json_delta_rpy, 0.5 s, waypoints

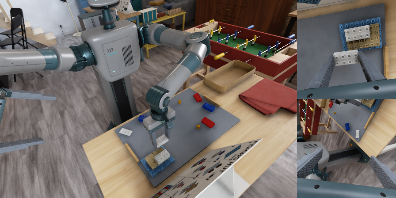R 510 -444 386, -33 66 -67, 23 -63 -74, 128. L 607 -94 82, -2 0 -100, -3 -100 0, 62. Camera 988 -353 732, -66 38 -65, 57 82 -10

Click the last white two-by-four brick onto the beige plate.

{"right": {"position": {"x": 0.1, "y": -0.4, "z": -0.3}, "rotation": {"roll": -0.2, "pitch": -0.2, "yaw": -0.1}}, "left": {"position": {"x": 19.8, "y": -39.2, "z": -11.8}, "rotation": {"roll": -0.4, "pitch": -1.0, "yaw": 0.4}, "grip": 0.39}}
